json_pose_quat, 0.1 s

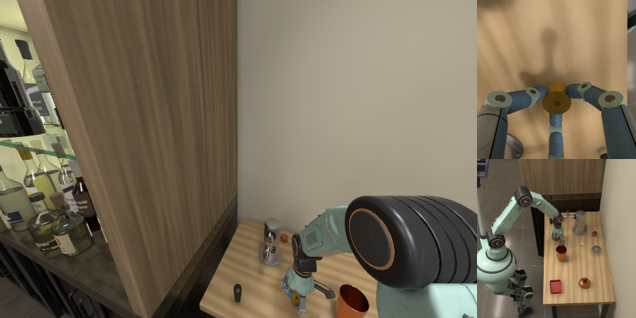R 433 -17 47, -1 0 -100, -37 93 0, 29, tips 0 -22 146, 20 10 146, -20 10 145. Camera 68 207 727, 94 -3 -34, -3 -100 0
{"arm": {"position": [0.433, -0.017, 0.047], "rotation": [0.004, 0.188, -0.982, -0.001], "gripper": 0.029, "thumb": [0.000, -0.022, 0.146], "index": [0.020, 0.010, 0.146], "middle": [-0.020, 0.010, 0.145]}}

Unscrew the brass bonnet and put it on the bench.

{"arm": {"position": [0.433, -0.016, 0.026], "rotation": [0.004, 0.189, -0.982, 0.000], "gripper": 0.014, "thumb": [0.000, -0.003, 0.136], "index": [-0.004, -0.005, 0.131], "middle": [0.004, -0.003, 0.131]}}
